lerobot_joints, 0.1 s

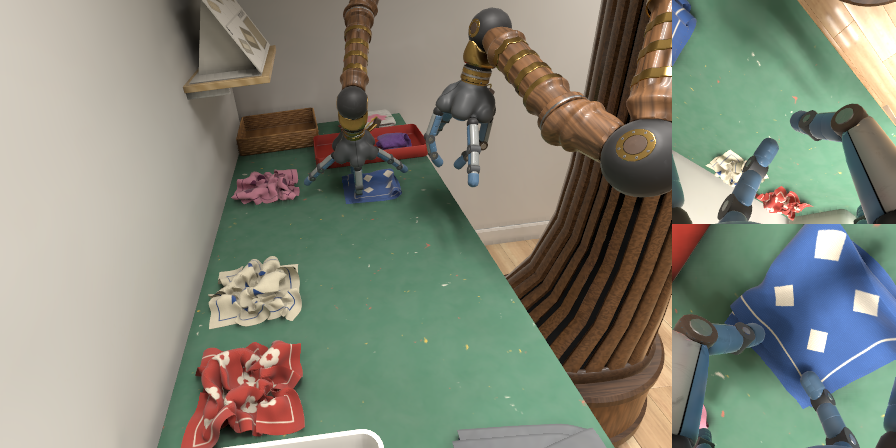R joints 22 79 -127 89 71 -73 -13, 621 -168 42, 0 -36 -93, -1 93 -36, 63, tips 0 -41 179, 146 0 157, 0 41 179, -146 0 157. L joints 63 45 -116 142 27 -109 76, 422 111 198, 26 0 -97, -97 -1 -26, 26, tips 0 23 179, 146 0 157, 0 -23 179, -146 0 157. Torso joints 478. Base. Camera 705 1048 644, -1 -85 -52, -99 7 -10
{"right_j1.pos": 21.9, "right_j2.pos": 78.7, "right_j3.pos": -127.4, "right_j4.pos": 89.0, "right_j5.pos": 70.8, "right_j6.pos": -73.5, "right_j7.pos": -12.6, "right_grip.pos": 32, "right_thumb_x.pos": 0.0, "right_thumb_y.pos": -41.0, "right_thumb_z.pos": 178.8, "right_index_x.pos": 145.9, "right_index_y.pos": 0.2, "right_index_z.pos": 157.4, "right_middle_x.pos": -0.4, "right_middle_y.pos": 41.5, "right_middle_z.pos": 179.2, "right_ring_x.pos": -145.9, "right_ring_y.pos": 0.4, "right_ring_z.pos": 157.4, "left_j1.pos": 62.6, "left_j2.pos": 45.3, "left_j3.pos": -115.7, "left_j4.pos": 142.3, "left_j5.pos": 27.4, "left_j6.pos": -108.8, "left_j7.pos": 76.3, "left_grip.pos": 13, "left_thumb_x.pos": 0.0, "left_thumb_y.pos": 22.9, "left_thumb_z.pos": 178.8, "left_index_x.pos": 145.8, "left_index_y.pos": 0.2, "left_index_z.pos": 157.4, "left_middle_x.pos": -0.1, "left_middle_y.pos": -22.6, "left_middle_z.pos": 179.0, "left_ring_x.pos": -145.9, "left_ring_y.pos": -0.1, "left_ring_z.pos": 157.3, "t1.pos": 478.4, "forward.pos": 0.0, "left.pos": 0.0, "turn_left.pos": 0.0}

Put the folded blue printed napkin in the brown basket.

{"right_j1.pos": 22.6, "right_j2.pos": 80.6, "right_j3.pos": -127.5, "right_j4.pos": 91.4, "right_j5.pos": 71.8, "right_j6.pos": -73.7, "right_j7.pos": -12.0, "right_grip.pos": 32, "right_thumb_x.pos": 0.0, "right_thumb_y.pos": -41.7, "right_thumb_z.pos": 178.8, "right_index_x.pos": 146.5, "right_index_y.pos": 0.2, "right_index_z.pos": 157.9, "right_middle_x.pos": 0.3, "right_middle_y.pos": 41.3, "right_middle_z.pos": 178.9, "right_ring_x.pos": -146.2, "right_ring_y.pos": 0.4, "right_ring_z.pos": 157.2, "left_j1.pos": 62.5, "left_j2.pos": 45.3, "left_j3.pos": -115.6, "left_j4.pos": 142.4, "left_j5.pos": 27.5, "left_j6.pos": -108.9, "left_j7.pos": 76.3, "left_grip.pos": 13, "left_thumb_x.pos": 0.0, "left_thumb_y.pos": 22.5, "left_thumb_z.pos": 179.6, "left_index_x.pos": 145.8, "left_index_y.pos": 0.2, "left_index_z.pos": 157.3, "left_middle_x.pos": -0.1, "left_middle_y.pos": -23.1, "left_middle_z.pos": 178.9, "left_ring_x.pos": -145.9, "left_ring_y.pos": -0.1, "left_ring_z.pos": 157.3, "t1.pos": 477.4, "forward.pos": 0.0, "left.pos": 0.1, "turn_left.pos": 0.0}
